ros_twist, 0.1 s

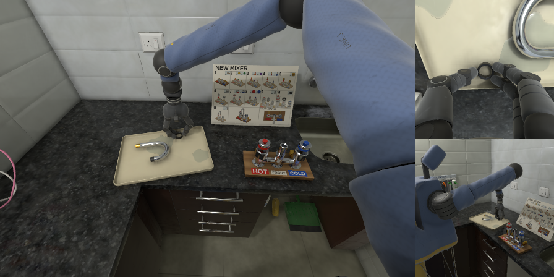R 800 65 27, 0 1 -100, -1 100 1, 29, tips 0 -26 176, 15 25 178, -15 25 178. Base. Head -6 44. Camera 140 -11 619, 71 -7 -70, -10 -99 0

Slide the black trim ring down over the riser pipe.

twist: {linear: {x: 0.000, y: 0.000, z: 0.000}, angular: {x: 0.00, y: 0.00, z: 0.00}}
gripper: {position: 0.014}
thumb: {thumb_x: 0.000, thumb_y: 0.000, thumb_z: 0.000}
index: {index_x: 0.000, index_y: -0.010, index_z: -0.009}
middle: {middle_x: 0.000, middle_y: 0.000, middle_z: 0.000}
cmd_vel: {linear: {x: 0.000, y: 0.000}, angular: {z: 0.00}}
head: {pan: 0.00, tilt: 0.00}
